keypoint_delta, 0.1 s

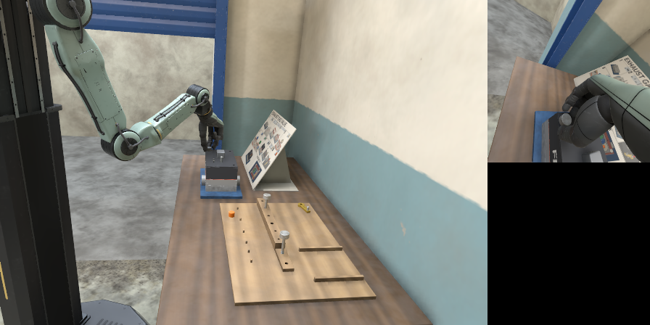R -125 404 1370, 1 100 -1, 42 0 91, 31, tips 20 31 148, 31 80 150, 8 81 149, -13 48 80. Base. Camera 1343, 2 32 95, 100 -7 0

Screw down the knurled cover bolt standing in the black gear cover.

R501500500513500492483500509t500500500i500500500m500501500r500500500 B500500500
